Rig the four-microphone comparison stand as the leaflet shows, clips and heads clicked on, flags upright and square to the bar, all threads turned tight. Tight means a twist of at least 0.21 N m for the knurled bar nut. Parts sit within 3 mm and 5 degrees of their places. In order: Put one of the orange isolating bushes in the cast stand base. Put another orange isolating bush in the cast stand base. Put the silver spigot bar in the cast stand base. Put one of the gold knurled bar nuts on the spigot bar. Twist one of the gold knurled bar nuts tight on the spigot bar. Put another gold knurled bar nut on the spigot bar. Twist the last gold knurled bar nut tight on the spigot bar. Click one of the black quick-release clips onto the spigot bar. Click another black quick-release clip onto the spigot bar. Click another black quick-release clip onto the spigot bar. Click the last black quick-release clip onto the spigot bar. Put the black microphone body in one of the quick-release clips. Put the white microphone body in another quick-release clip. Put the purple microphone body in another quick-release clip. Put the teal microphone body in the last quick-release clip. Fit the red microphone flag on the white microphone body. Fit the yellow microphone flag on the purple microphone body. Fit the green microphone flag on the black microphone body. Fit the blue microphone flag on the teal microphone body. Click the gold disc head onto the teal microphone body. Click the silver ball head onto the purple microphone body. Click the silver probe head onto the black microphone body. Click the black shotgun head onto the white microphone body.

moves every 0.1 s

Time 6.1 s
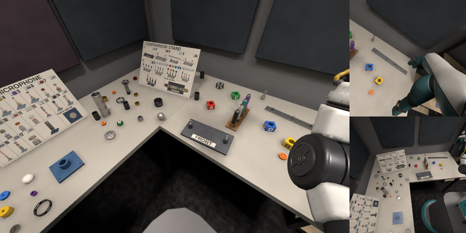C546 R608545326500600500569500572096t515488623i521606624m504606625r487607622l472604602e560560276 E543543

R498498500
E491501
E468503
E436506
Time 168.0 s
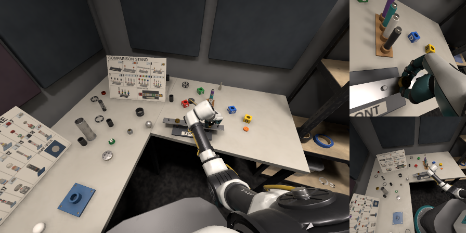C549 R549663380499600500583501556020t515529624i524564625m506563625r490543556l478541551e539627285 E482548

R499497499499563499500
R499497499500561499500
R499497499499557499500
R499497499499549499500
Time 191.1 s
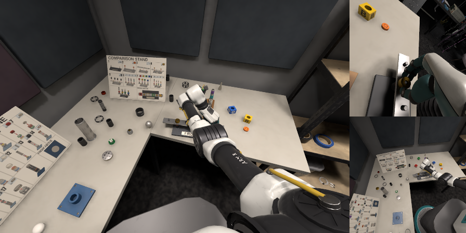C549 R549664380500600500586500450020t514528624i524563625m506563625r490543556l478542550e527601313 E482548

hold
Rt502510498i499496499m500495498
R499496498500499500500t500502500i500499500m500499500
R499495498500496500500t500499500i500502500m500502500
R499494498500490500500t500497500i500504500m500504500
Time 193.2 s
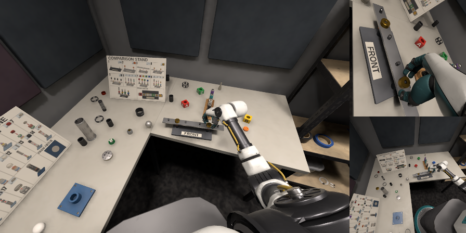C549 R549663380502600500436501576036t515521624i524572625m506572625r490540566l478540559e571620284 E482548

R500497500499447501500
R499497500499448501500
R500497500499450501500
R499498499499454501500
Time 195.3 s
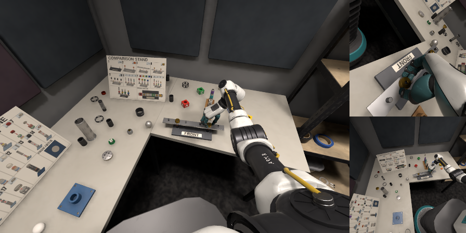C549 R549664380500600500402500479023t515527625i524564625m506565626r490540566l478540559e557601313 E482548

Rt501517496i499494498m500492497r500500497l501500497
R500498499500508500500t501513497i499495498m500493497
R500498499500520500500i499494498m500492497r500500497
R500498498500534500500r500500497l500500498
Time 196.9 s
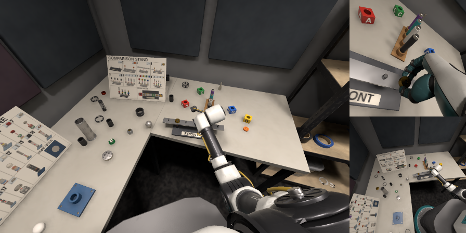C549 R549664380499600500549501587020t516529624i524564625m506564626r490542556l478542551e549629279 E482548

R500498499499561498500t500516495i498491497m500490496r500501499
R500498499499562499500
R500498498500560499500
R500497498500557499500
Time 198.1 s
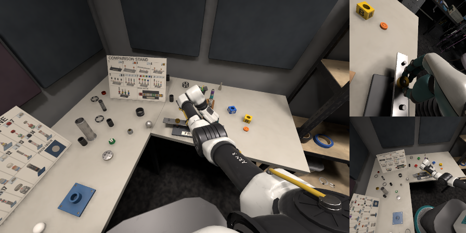C549 R549664380501600499586498449015t508532623i524563625m506559624r490543556l478542551e527601314 E482548

hold
Rt512511497i498493498m500498499
R501496503t504504500i499498500m500499500
R501495503501499501500t500499500i500501500m500501500
R501494503501495501500t500497500i501503500m500503500
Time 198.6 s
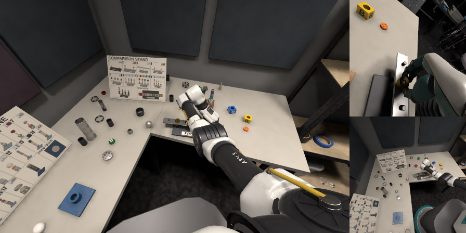C549 R549664380501600498587499450018t506530623i524565625m506560624r490543556l478542551e527601314 E482548

R500494503501489501500t501495500i501505500m500505500
R500496501501476501500t506492500i500509500m500512500r500498504l500498504
R499497500501462501500t509492501i499506500m500512500r500499504l500499503
R499499498501451500500t507495501i499503500r500498507l501498506
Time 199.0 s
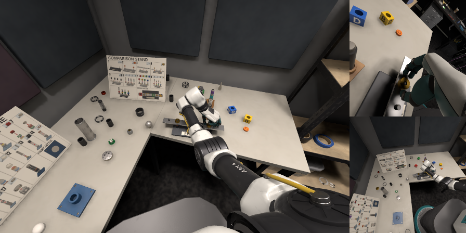C549 R549663380500600499598500483037t513521624i524572625m506573624r490541559l478540554e528610306 E482548

R498498498501444500500t503499501m500502501
R499499498501447500500r500500504l500500503
R500501499500459500500t500501500r500500502l500500502
R500502500500474500500m500499500r500500502l500500502
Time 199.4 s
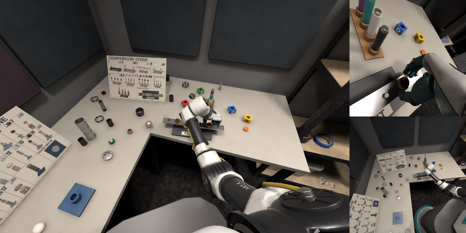C549 R549663381500600499590500544037t515521625i524572625m506573625r490541564l478539558e534623291 E482548

hold
R499499499501496500500r500500502
hold
R499499498
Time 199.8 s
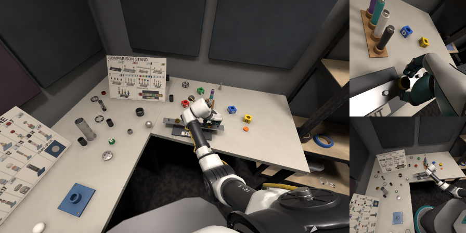C549 R549663380500600500587500550036t515521624i524572625m506573625r490541566l478539559e536625288 E482548

Rt500505500i500495500m500495500
hold
Rt500505500i500495500m500495500
Rt500504500i500495500m500495500
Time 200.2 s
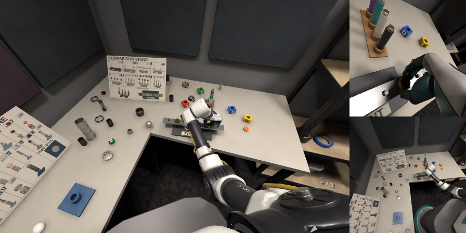C549 R549664380500600500587500550026t515526624i524567625m506567625r490541566l479539559e536625288 E482548

Rt500504500i500495500m500495500
Rt500499500i500495500m500495500
Rt501504499i500498499m500498499
Rt502515496i499493498m500494497r500500498l500500499
Rt503526491i498489496m500490495r500500497l501500497
Rt503529490i498487496m500488495
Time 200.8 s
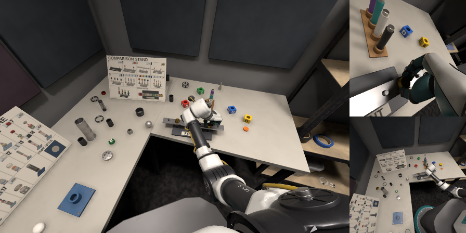C549 R549664380500600500587500549021t515528624i524564625m506564625r490541565l479539558e535625288 E482548

R499498499500502500500t503528490i498486495m500488495r500500497
R500498500500512500500t502521493i498489496m500491496r500500497l501500498
R500498500500525500500t502519494i498489497m499492497l500500498
R499498500500536500500t503519494i498490497r500500497l500500498
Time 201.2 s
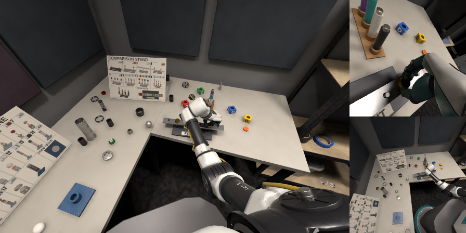C549 R549664381500600500593500536020t513529624i524563625m507564625r490540561l479539555e533623292 E482548

R500498499500541499500t505520494m499491497l500500498
R500498498500543499500t507521493m500490496r500501497l500501498
R500497498500542500500t510523492i497490497m500488495l500501498
R500497498500541500500t512526491i497489496m500487494r500501498l500501498
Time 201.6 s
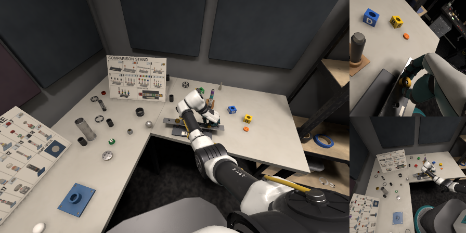C549 R549664381500600500599500483018t509530623i525562625m506564625r490541558l479540553e529612304 E482548

R500498498500537500500t513527490i497488496m499486494r499501498
R499497497500526500500t514527490l500501499
Rt516527490m498485494
Rt517527490r500501499
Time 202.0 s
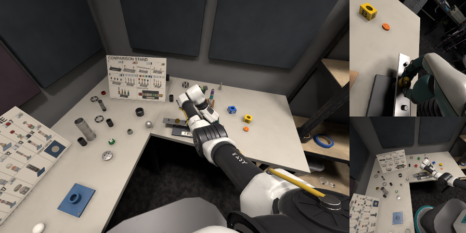C549 R549664380500600500586499450017t508530623i524562625m506563625r490542556l478541551e527601313 E482548

hold
Rt516527489i497486495m500490495r500501499
Rt509516496i498492498m500494498
Rt500501500i500499500m500499500r500499500
Rt500498500i500502500m500502500
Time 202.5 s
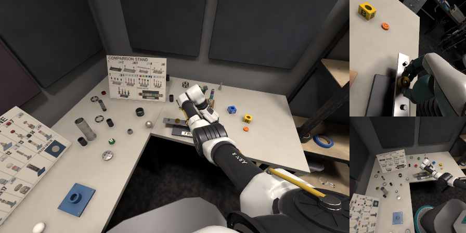C549 R549664380500600500587500450018t509530624i525563626m505562625r490543556l478541551e527601314 E482548

Rt500496500i500504500m500504500
Rt502491500i500509500m500509500r500499502l500499501
Rt505489500i499510500m501512500l500499503
Rt505493500m501508500r500499506
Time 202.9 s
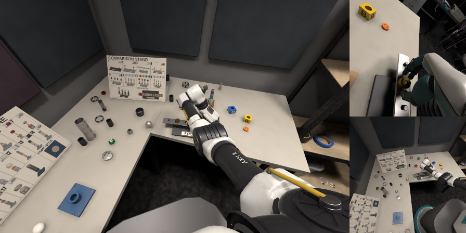C549 R549664380500600500586500450035t510521624i525572626m505571625r490541558l478541552e527600314 E482548

Ri499503500r500499504l501499506
Rt502501501
Rr500500502
Rr500500502l500500502
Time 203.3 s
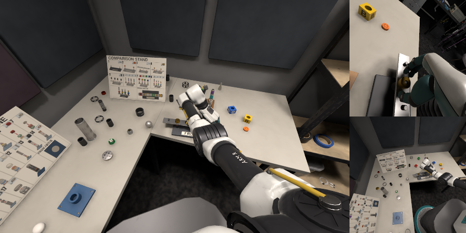C549 R549664380500600500586500450041t514519624i524575626m506575625r490540562l479539558e527601314 E482548

Rr500500502
R500496499500498500500t501500500r500500502
R500490499500496500500r500500502
R500484498500491500500r500500502
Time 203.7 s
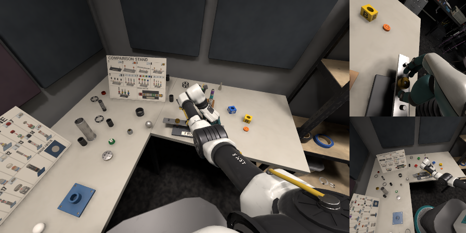C549 R549662380500600500588500453040t515519625i524575626m506575625r490540565l478540559e527602313 E482548

R499480498500486500500
R499482498500477500500
R499488499500466500500
R499495498500457500500
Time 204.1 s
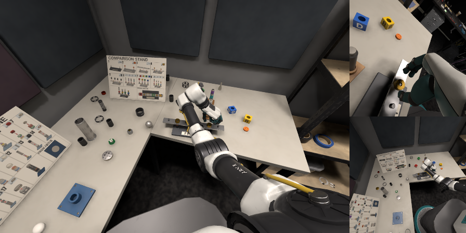C549 R549657380500600499599500486040t515519625i524575626m506575625r490540566l478540559e529611305 E482548

R500498498500454499500
R500498498500453499500
R500498499500453500500
R499499499500453500500
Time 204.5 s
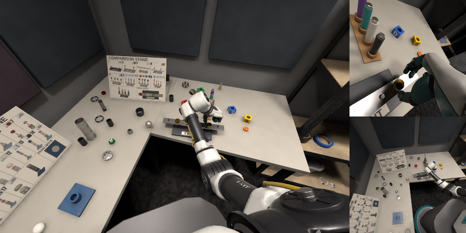C549 R549657381500600499589500546040t515519625i524575626m506575625r490540566l478540559e534622292 E482548

R499499499501453500500
R500498498501460500500
R500498498501477500500
R499498499
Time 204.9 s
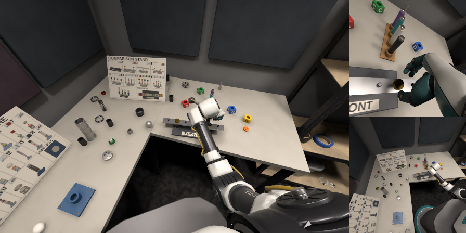C549 R549657381500600500561500579040t515519625i524575626m506575625r490540566l478540559e542627283 E482548

R498499500500499500500
hold
hold
hold
hold
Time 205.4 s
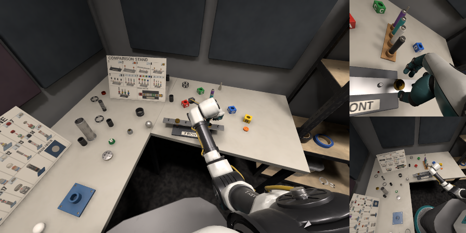C549 R549657381500600500561500579040t515519625i524575626m506575625r490540566l478540559e543627283 E482548

R500498499
R501498499
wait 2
R499499499
hold
R500498498t500495500i500504500m500504501
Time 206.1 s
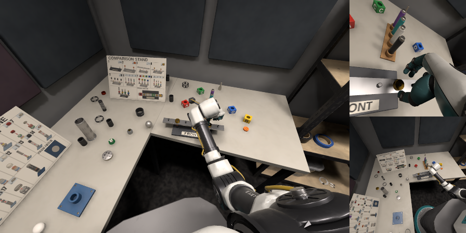C549 R549657381500600500561500579040t515519625i524575626m506575625r490540566l478540559e543627283 E482548

R507490494500496500500i500505500m500505501
R517480488500491500500m500504500
R528470481500485500500
R534464477500481500500
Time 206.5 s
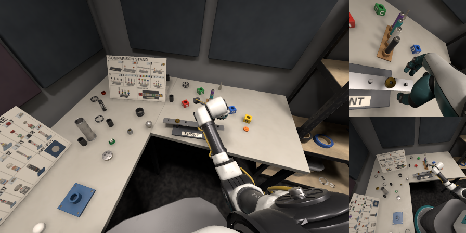C549 R555651377500600500553500585050t515515625i524579626m506579625r490540566l478540559e553628280 E482548

R534463477500480500500
R529466479500482501500
R525470481500485501500
R521474484500487500500
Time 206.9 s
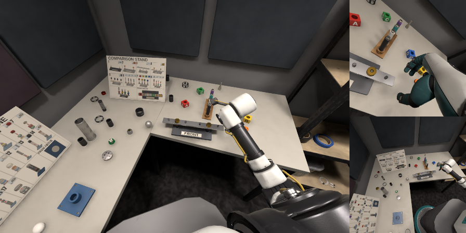C549 R567639369500600500531499595050t515514625i524579626m506579625r490540566l478540559e583618274 E482548

R517479487500489500500
R509487492
R502493497499497501500
R498498500
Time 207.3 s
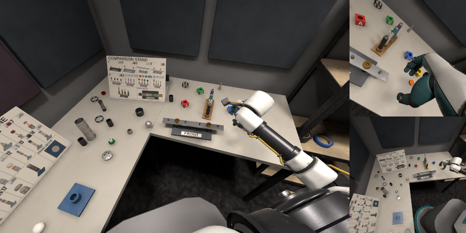C549 R571633366500600500521500598050t515514625i524579626m506579625r490540566l478540559e602601271 E482548

hold
hold
hold
hold
R499499501
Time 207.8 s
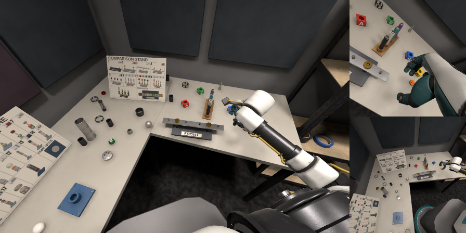C549 R571633366500600500521500598050t515514625i524579626m506579625r490540566l478540559e603600271 E482548

hold
hold
hold
hold
B500500503
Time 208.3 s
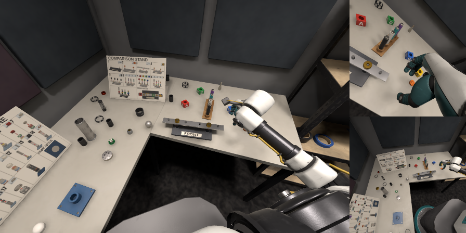C549 R571633366500600500521500598050t515514625i524579626m506579625r490540566l478540559e602601271 E482548

B500499508
B501498515
B502498521
B502497528
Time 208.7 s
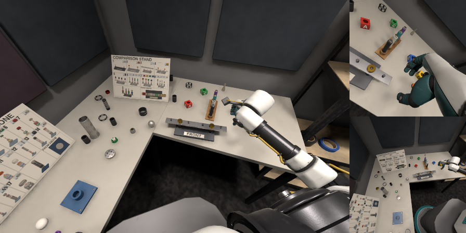C548 R571633366500600500521500598050t515514625i524579626m506579625r490540566l478540559e602601271 E482548

B502497533
B503496540
B503496545
B503495550
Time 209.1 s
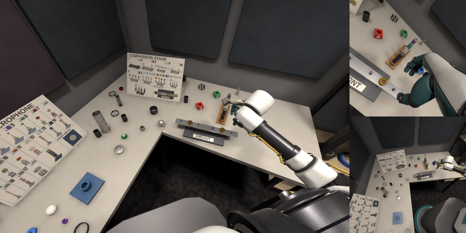C549 R571633366500600500521500598050t515514625i524579626m506579625r490540566l478540559e602601271 E482548

B503494555
B504494561
B505493567
B505493570
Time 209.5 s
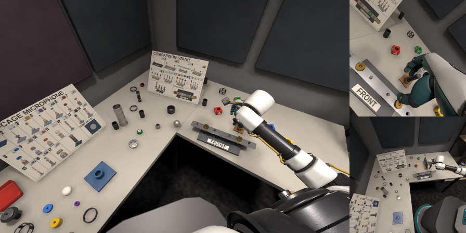C548 R571633366500600500521500598050t515514625i524579626m506579625r490540566l478540559e602601271 E482548

B505493573
B505493577
B506492580
B506492583
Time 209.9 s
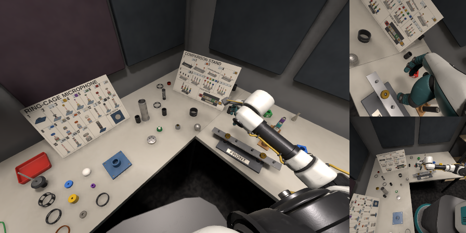C549 R571633366500600500521500598050t515514625i524579626m506579625r490540566l478540559e602601271 E482548

B506491586
B506491588
B506491589
B506492591
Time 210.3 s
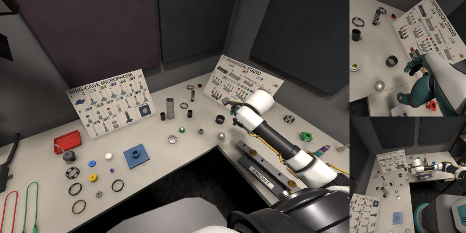C549 R571634366500600500521500598050t515514625i524579626m506579625r490540566l478540559e602601271 E482548

B506491591
B507491590
B507491591
B507491591
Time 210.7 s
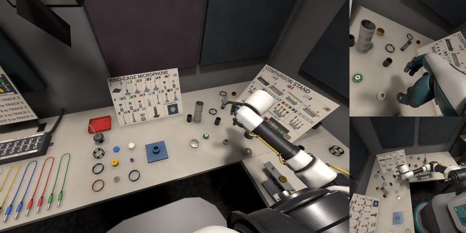C549 R571633366500600500521500598050t515514625i524579626m506579625r490540566l478540559e602601271 E482548

B506491589
B506492587
B506492584
B506492583
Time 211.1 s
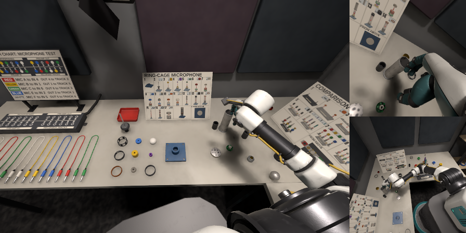C549 R571633366500600500521500598050t515514625i524579626m506579625r490540566l478540559e602601271 E482548

B505492580
B505493576
B505493573
B505493569
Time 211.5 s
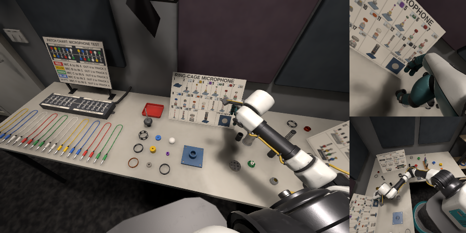C549 R571633366500600500521500598050t515514625i524579626m506579625r490540566l478540559e602601271 E482548

B504494563
B504494559
B504495554
B503495549
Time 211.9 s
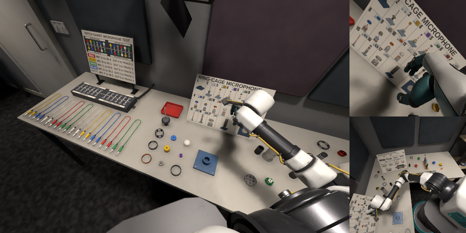C549 R571633366500600500521500598050t515514625i524579626m506579625r490540566l478540559e602601271 E482548

B503496544
B502496537
B502497531
B501497526
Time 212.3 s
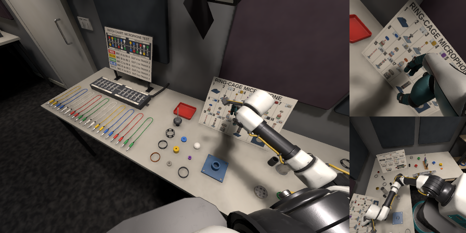C549 R571634366500600500521500598050t515514625i524579626m506579625r490540566l478540559e602601271 E482548

B501498519
B501499513
B501499507
hold
